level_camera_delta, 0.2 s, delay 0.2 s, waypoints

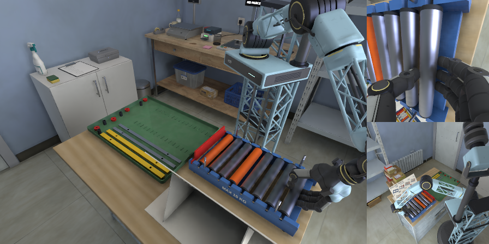R 407 653 456, -36 88 32, 66 48 -57, 29, tips 0 -27 175, 30 26 178, 0 25 178, -30 25 177. Base. Camera 715, 0 60 80, 100 0 0

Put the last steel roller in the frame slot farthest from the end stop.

R500498500501500499501t500499500i500501500m500501500r500501500 B499500500
